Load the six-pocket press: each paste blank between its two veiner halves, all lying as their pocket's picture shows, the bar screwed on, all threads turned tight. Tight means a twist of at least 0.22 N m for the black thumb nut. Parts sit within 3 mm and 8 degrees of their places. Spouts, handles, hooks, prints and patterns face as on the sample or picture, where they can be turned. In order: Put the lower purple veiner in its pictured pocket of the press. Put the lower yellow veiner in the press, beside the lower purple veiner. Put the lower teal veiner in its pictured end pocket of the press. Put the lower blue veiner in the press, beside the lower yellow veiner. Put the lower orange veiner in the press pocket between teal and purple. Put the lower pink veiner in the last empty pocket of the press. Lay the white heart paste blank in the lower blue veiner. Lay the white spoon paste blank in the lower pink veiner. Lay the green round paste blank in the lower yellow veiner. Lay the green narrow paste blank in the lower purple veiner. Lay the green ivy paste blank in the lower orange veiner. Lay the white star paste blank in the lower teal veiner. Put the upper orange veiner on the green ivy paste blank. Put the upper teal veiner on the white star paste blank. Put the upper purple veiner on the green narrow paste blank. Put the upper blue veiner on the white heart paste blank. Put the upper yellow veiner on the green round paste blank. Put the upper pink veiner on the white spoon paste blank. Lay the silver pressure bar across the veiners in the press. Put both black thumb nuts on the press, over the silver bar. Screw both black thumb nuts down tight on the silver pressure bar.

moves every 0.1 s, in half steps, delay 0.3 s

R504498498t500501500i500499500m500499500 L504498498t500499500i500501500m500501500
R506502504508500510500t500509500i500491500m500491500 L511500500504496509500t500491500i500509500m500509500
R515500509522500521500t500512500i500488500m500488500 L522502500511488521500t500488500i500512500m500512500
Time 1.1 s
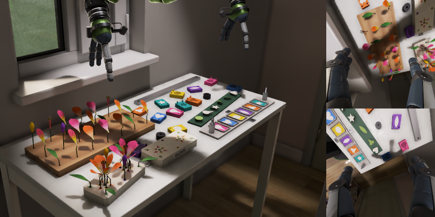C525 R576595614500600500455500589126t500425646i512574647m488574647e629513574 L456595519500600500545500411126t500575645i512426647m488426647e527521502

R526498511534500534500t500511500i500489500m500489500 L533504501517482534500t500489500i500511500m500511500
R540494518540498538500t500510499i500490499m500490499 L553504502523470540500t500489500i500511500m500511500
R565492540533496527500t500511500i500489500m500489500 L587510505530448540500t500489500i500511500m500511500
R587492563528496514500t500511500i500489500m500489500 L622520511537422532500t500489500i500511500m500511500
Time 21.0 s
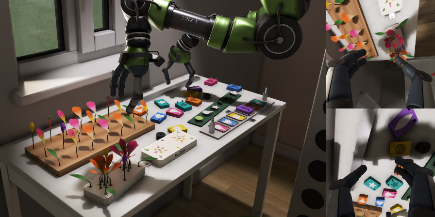C525 R520636603500600500597500477063t500459646i512540647m488539647e608549560 L478597467473596505547518413064t500541646i512460647m488460647e569551464

R580498514500504500500
R561498511
hold
L500500500
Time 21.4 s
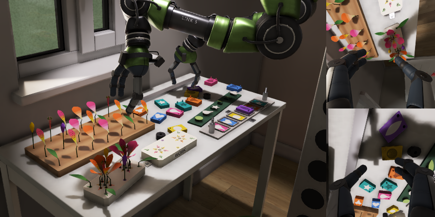C525 R528636604500600500597500477063t500459646i512540647m488539647e615550558 L478597467473596505547518413064t500541646i512460647m488460647e569551464

R504500500
hold
hold
hold
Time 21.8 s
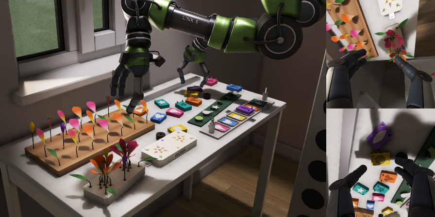C525 R535636606500600500597500476063t500459646i512540647m488539647e620551556 L478597467473596505547518413064t500541646i512460647m488460647e569551464

hold
R502520499
R503542501500502500500
R501554502
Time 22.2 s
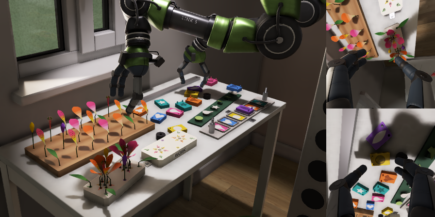C525 R536636606500600500597500475063t500459646i512540647m488539647e620551555 L478597468473596505547518413064t500541646i512460647m488460647e569551464

R501552502
R500540500
R504530498
hold
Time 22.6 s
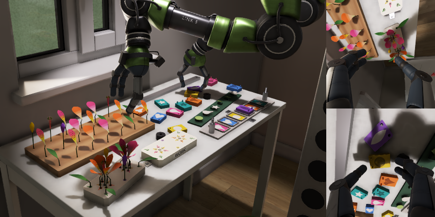C525 R536641606500600500597500475063t500459646i512540647m488539647e618551557 L478597467473596505547518413064t500541646i512460647m488460647e569551464

R502506499
hold
hold
Rt500504500i500496500m500496500
